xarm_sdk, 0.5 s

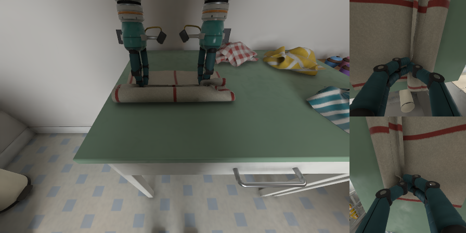R 516 -95 839, -24 0 -97, 97 0 -24, 0, tips 0 3 142, 12 -2 144, -12 0 145. L 514 105 837, -23 1 -97, -97 0 23, 0, tips 0 6 145, 12 -4 146, -12 -4 146. Base. Head 0 49. Camera 186 0 1042, 66 0 -75, 0 -100 0
right.set_servo_cartesian([515.9, -95.4, 838.7, -166.4, -0.1, 89.9])
right.set_gripper_position(0)
right.move_thumb(0.0, 3.5, 142.2)
right.move_index(11.5, -1.8, 143.8)
right.move_middle(-11.5, 0.0, 144.6)
left.set_servo_cartesian([514.4, 104.7, 836.5, 166.7, 0.6, -90.0])
left.set_gripper_position(0)
left.move_thumb(0.0, 6.3, 144.9)
left.move_index(11.5, -3.6, 145.9)
left.move_middle(-11.5, -3.6, 146.0)
base.move(0.0, 0.0, 0.0)
head.move(-0.1, 48.8)

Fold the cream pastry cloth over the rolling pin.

right.set_servo_cartesian([516.1, -96.2, 829.6, -166.4, 0.0, 89.9])
right.move_thumb(0.0, 17.8, 133.0)
right.move_index(11.5, -13.1, 137.7)
right.move_middle(-11.5, -13.0, 137.4)
left.set_servo_cartesian([514.5, 104.8, 827.6, 166.7, 0.6, -90.0])
left.move_thumb(0.0, -14.7, 132.7)
left.move_index(11.5, 12.8, 137.4)
left.move_middle(-11.5, 12.7, 137.5)
base.move(0.1, 0.0, 0.0)
head.move(-0.3, 48.7)
